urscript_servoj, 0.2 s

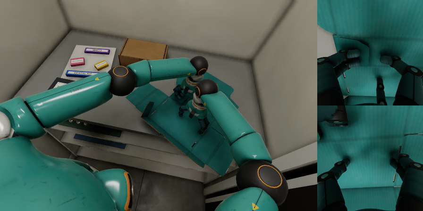R joints 98 29 -83 67 -87 80 -32, 545 -28 18, 2 -1 -100, 0 -100 1, 96, tips 0 -57 145, 12 57 147, -12 57 146. L joints 97 15 -76 26 -90 84 -60, 626 62 10, 0 0 -100, 1 -100 0, 41, tips 0 30 129, 12 -28 130, -12 -28 130. Torso joints 472. Base. Camera 156 -113 667, 45 32 -83, 66 -75 7
servoj([1.7061, 0.5090, -1.4484, 1.1775, -1.5237, 1.4025, -0.5548]) # right
rq_move(60) # right
set_thumb([0.000, -0.057, 0.145]) # right
set_index([0.012, 0.057, 0.147]) # right
set_middle([-0.012, 0.057, 0.146]) # right
servoj([1.6879, 0.2611, -1.3231, 0.4456, -1.5708, 1.4742, -1.0437]) # left
rq_move(173) # left
set_thumb([0.000, 0.030, 0.129]) # left
set_index([0.012, -0.028, 0.130]) # left
set_middle([-0.012, -0.028, 0.130]) # left
set_torso([0.472])
set_base([0.000, 0.000, 0.0000])

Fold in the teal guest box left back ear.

servoj([1.6917, 0.4958, -1.4633, 1.1633, -1.5364, 1.3912, -0.5581]) # right
rq_move(90) # right
set_thumb([0.000, -0.053, 0.146]) # right
set_index([0.012, 0.053, 0.148]) # right
set_middle([-0.012, 0.052, 0.147]) # right
servoj([1.6875, 0.3571, -1.2969, 0.5720, -1.5472, 1.4787, -1.0136]) # left
rq_move(174) # left
set_thumb([0.000, 0.029, 0.129]) # left
set_index([0.012, -0.027, 0.131]) # left
set_torso([0.470])
set_base([0.000, 0.000, 0.0001])
